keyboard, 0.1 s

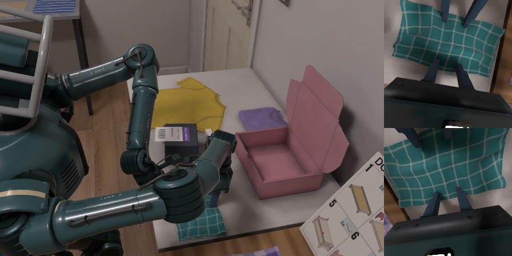R 81 816 718, -9 100 -3, -23 0 97, 39. L -29 814 688, 45 88 10, 23 -1 -97, 41. Base. Camera 830, 2 61 79, 100 -3 0

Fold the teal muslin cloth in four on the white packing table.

-
